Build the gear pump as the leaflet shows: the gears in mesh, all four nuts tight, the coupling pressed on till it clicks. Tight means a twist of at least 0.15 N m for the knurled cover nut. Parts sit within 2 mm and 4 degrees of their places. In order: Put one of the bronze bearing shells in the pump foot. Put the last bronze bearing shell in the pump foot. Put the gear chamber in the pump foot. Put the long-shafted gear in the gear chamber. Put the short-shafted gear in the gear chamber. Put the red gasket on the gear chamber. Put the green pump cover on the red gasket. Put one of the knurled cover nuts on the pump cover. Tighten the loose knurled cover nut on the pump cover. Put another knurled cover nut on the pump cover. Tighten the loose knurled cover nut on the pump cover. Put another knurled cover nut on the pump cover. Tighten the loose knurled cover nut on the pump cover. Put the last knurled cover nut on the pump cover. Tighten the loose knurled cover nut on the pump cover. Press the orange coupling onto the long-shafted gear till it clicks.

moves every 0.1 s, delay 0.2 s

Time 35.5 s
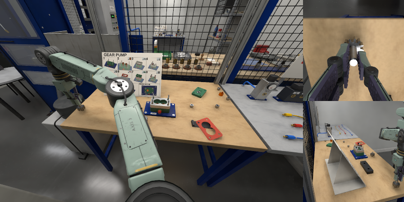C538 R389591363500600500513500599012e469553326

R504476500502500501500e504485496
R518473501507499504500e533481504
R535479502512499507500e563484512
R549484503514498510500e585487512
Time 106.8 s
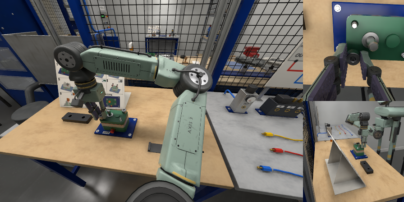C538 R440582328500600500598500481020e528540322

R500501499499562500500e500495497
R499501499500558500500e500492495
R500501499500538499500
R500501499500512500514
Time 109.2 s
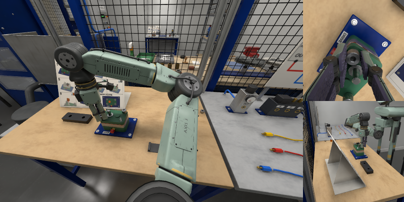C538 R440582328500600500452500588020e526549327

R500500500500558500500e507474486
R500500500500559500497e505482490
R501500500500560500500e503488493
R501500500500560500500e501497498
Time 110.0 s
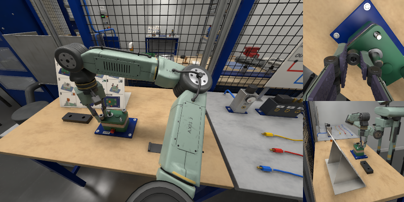C538 R440582328500600500582500558020e528540322

R501500499500560500500e500499499
R501500499500560500500e500502501
R500500499500559500500e499503502
R500500499500560500500e499499500
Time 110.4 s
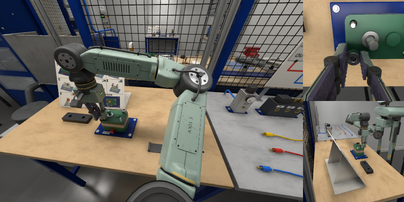C538 R440582328500600500597500477020e528540322

R500500499500560500500
R500500499499557500500
R500500499499537500500
hold
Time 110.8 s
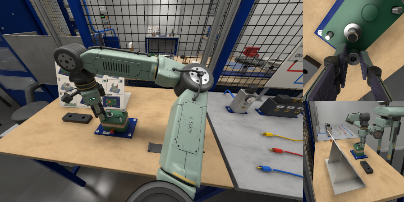C538 R440583328500600500547500412020e528539322

hold
hold
R500500499500476499506
R500500499500453499500e496521513
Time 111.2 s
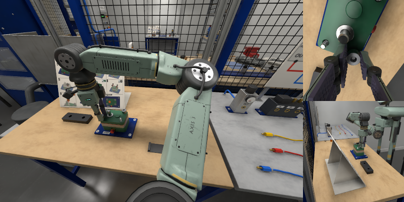C538 R440583328499600500526500403020e529535319

R500500499500442500500
R501500500500440500500
R501500500500441500500e493526514
R500500500500441500500e496511506
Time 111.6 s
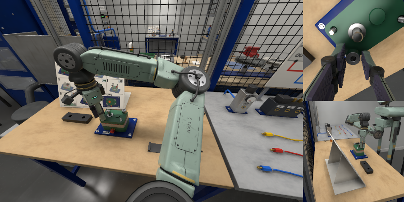C538 R440582328500600500578500437026e528542323

R500500500500441500500e498504502
R500500500500440500500e499499500
R500500501500441500500e499499500
R500500501500441500500e499500500
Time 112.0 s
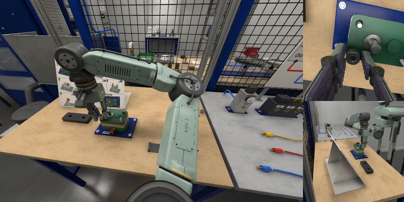C538 R440582328500600500599500516026e526548327

R500501500500442500500e499500500
R500500500500442500500e499502501
R500500500501440500500e499499500
R499500501501441500500e499500500
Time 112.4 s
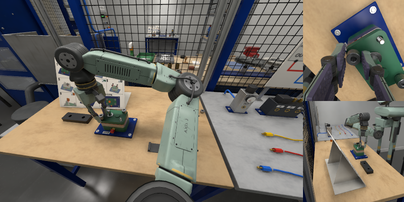C538 R440582328500600499554500584026e526549327

R500500501500440500500e500499500
R500500500500444500491e499501501
R500500500500463500500e500500500
R500500500500487500500
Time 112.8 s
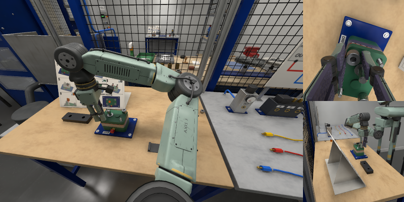C538 R440582328500600500473500596026e526549327

R500500500500519500500
R501500500500544500500e506480490
R501500500500556500500
R501500500500559500500e505482490
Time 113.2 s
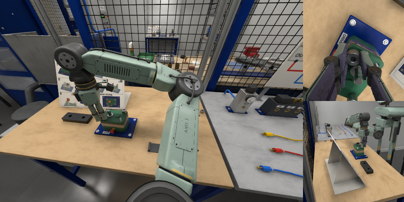C538 R440582328500600500470500595020e526548326

R501500499500561500500e502490494
R501500499500561500500e500498498
R501500499500559500500e500499499
R500500499499559500500e500498499
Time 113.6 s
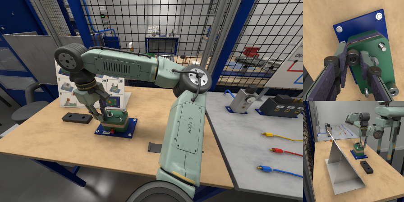C538 R440583328500600500551500586020e528540323

R500500499499559500500e499501501
R500500499500560500500e500499500
R500500499500559500500e500498499
R500500499500560500500e499502501
